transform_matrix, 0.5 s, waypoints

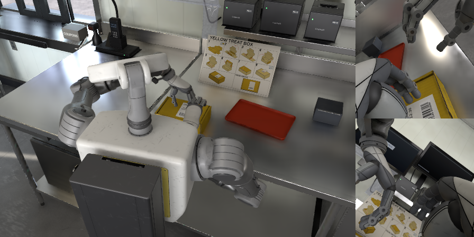R 504 -67 172, 84 -10 -53, 53 -6 85, 53, tips 13 16 134, 25 86 135, 7 86 135, -11 86 131. L 584 22 132, -2 0 -100, -6 100 0, 43, tips 14 -21 134, 25 -80 136, 6 -81 135, -11 -79 132. Base. Camera -537 -279 973, 75 22 -62, 27 -96 -1
right matrix: 0.118 0.526 0.842 0.504 0.993 -0.063 -0.100 -0.067 0.001 0.848 -0.529 0.172; gripper: 0.053; thumb: 0.013 0.016 0.134; index: 0.025 0.086 0.135; middle: 0.007 0.086 0.135; ring: -0.011 0.086 0.131
left matrix: -0.998 -0.055 -0.020 0.584 -0.055 0.998 -0.003 0.022 0.020 -0.002 -1.000 0.132; gripper: 0.043; thumb: 0.014 -0.021 0.134; index: 0.025 -0.080 0.136; middle: 0.006 -0.081 0.135; ring: -0.011 -0.079 0.132
base: 0.000 0.000 0.000

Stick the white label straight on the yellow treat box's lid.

right matrix: 0.118 0.526 0.843 0.503 0.993 -0.063 -0.100 -0.067 0.001 0.848 -0.529 0.172; thumb: 0.013 0.017 0.134; index: 0.025 0.085 0.135; middle: 0.006 0.085 0.135
left matrix: -0.998 -0.055 -0.023 0.604 -0.055 0.998 -0.003 0.111 0.023 -0.002 -1.000 0.181; gripper: 0.054; thumb: 0.013 -0.016 0.134; index: 0.025 -0.086 0.135; middle: 0.006 -0.085 0.136; ring: -0.011 -0.085 0.132
